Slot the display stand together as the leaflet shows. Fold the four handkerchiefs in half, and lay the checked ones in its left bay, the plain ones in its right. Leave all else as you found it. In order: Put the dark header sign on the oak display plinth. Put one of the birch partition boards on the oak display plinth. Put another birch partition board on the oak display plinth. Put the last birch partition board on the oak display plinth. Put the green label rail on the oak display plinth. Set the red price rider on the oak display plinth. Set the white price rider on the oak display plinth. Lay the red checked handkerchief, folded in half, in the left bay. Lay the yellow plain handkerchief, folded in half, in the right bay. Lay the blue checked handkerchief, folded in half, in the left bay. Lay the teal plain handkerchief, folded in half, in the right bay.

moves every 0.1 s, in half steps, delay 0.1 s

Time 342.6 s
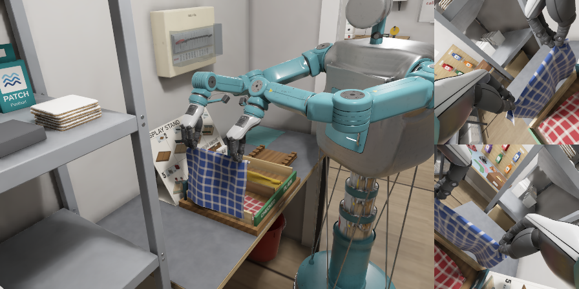C525 R477619504499600500445499417000t515541624i521553626m505547625e537589577 L513621480500600500571500570000t514462625i522450626m504452625e582573445

R517512530 L518510525
R517512528e504512539 L516512526
R517514528 L516512526500502500500
R516514526 L517512522
R517514522 L516512520
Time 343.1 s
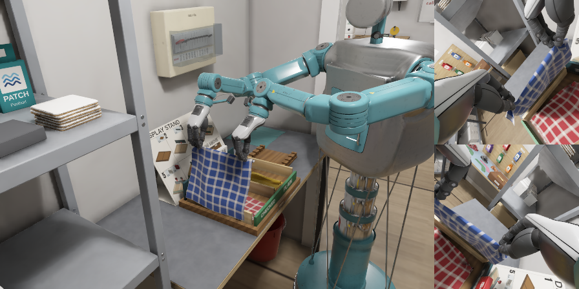C525 R482623511499600500445499417000t515541624i521553626m505547625e538593586 L518624487499600500572500570000t514462625i522450626m504452625e581576447

R513510519 L511510517500502500500
R510508515 L509508514
R506506511 L505506509
R505504507 L504504505e498494501
hold
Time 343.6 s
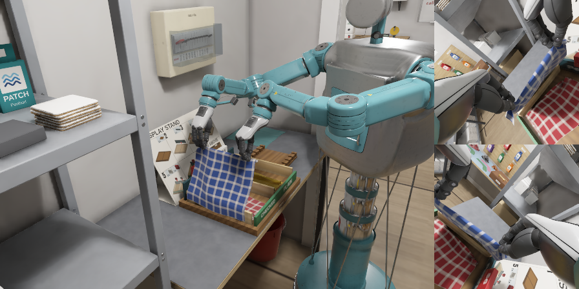C525 R484625514499600500445499417000t515541624i521553626m505547625e539595590 L520626491499600500572501569000t514462625i522450626m504452625e581576448

hold
hold
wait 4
R501502502 L503500501
R502502506502500499500 L503500503501500497500
R503502509 L505502507
